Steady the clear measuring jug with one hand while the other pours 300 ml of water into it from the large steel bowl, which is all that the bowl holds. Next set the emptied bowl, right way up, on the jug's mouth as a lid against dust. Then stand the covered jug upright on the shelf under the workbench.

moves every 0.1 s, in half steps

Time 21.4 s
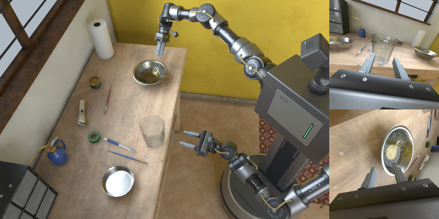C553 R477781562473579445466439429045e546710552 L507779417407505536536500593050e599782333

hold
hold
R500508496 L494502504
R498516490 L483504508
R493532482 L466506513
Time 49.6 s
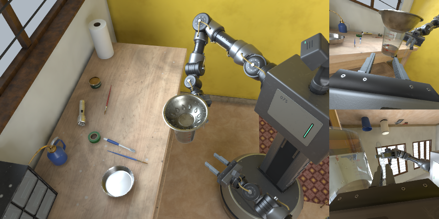C553 R537773434523521405597505525009e542722551 L536779389431506572572500570050e624765290

R566498525498474504500
R553496523498480504500e512500507
R542496519498484504500e509502504
R531496514498488504500
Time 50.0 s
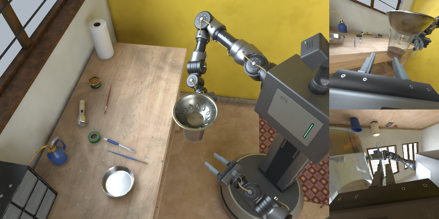C553 R546773438535522409593505537009e544721552 L536779389431506572572500570050e624765290

R523498508498492504500
R514500504498496504500
hold
hold
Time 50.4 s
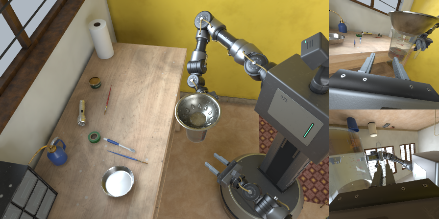C553 R548773438538522410592505540009e544721552 L536779389431506572572500570050e624764290

R502496501497500503500e496502498 Le498504499
R502500501e497506497 L504504502
R502510501e498514499 L502512501e498514499
R502518501e498522499 L502520501e498520499
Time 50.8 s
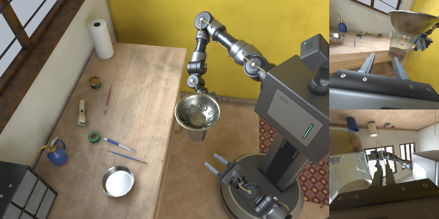C553 R548775438538521410592505540009e544721552 L536781389431506572572500570050e624766290

R502528501497500503500e498532499 L502530501e498530499
R502536501e500540500 L504538502e500538500
R502544501e498548499 L504546502e500546500
R502552501e496552498 L502554501e501552503
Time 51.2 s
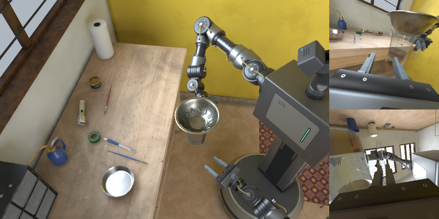C553 R548783438538521410592505540009e544729552 L536789389431506572572500570050e624773290

R504556502e495554498 L502558501e501554503
R502550501e496550498 L502552501e501550503
R502544501e498546499 L504546502e500546500
R502542501e500546500 L504544500e500546500
